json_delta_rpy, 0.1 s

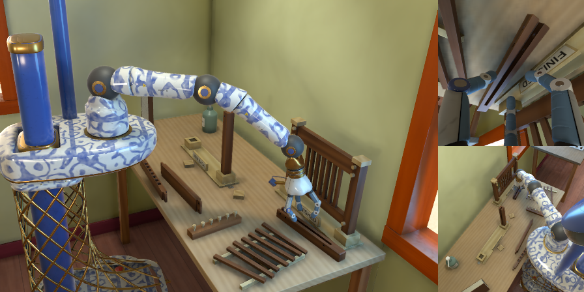R 654 -339 761, 21 -12 -97, 95 27 17, 57, tips 0 -37 147, 32 18 147, -31 18 146. Base. Camera -57 -1470 1635, 30 85 -44, 95 -32 4

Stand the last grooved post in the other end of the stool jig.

{"arm": {"position": {"x": 0.0, "y": -0.5, "z": -6.1}}}
